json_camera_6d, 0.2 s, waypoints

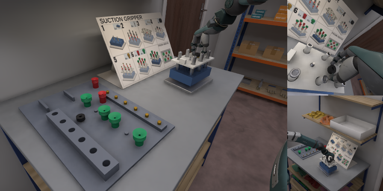R 246 -192 747, -4 84 54, -38 -51 77, 14, tips 8 26 125, 24 66 126, 7 45 69. Base. Camera 365, 5 -84 -54
{"arm": {"position": [0.246, -0.192, 0.747], "rotation": [-0.924, 0.171, -0.343, -0.381, -0.514, 0.769], "gripper": 0.014, "thumb": [0.008, 0.026, 0.125], "index": [0.024, 0.066, 0.126], "middle": [0.007, 0.045, 0.069]}, "base": [0.000, 0.000, 0.000]}

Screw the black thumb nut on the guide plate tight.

{"arm": {"position": [0.246, -0.192, 0.747], "rotation": [-0.922, 0.171, -0.347, -0.384, -0.515, 0.766], "gripper": 0.003, "thumb": [0.003, 0.035, 0.124], "index": [0.030, 0.057, 0.124], "middle": [0.007, 0.045, 0.069]}, "base": [0.000, 0.000, 0.000]}
